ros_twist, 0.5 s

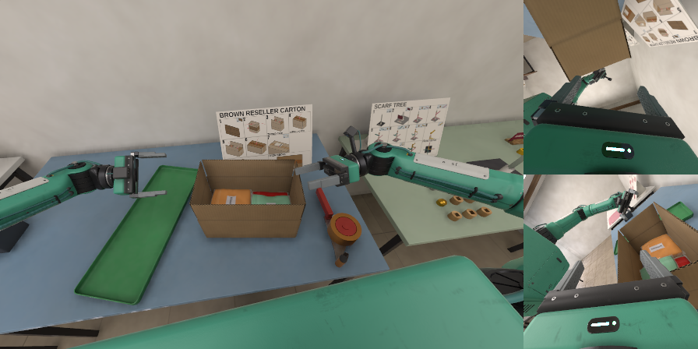R 436 -200 302, 0 99 -14, 85 -7 -51, 108. L 578 207 252, 0 -99 -14, 86 -7 50, 108. Base. Head -11 49. Camera 130 -17 698, 65 -13 -75, -20 -98 0

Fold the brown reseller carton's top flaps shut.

right_twist: {linear: {x: 0.000, y: 0.004, z: 0.001}, angular: {x: 0.00, y: 0.00, z: 0.00}}
right_gripper: {position: 0.108}
left_twist: {linear: {x: 0.000, y: 0.004, z: -0.001}, angular: {x: 0.00, y: 0.00, z: 0.00}}
left_gripper: {position: 0.108}
cmd_vel: {linear: {x: 0.042, y: 0.103}, angular: {z: -0.395}}
head: {pan: 0.00, tilt: 0.00}
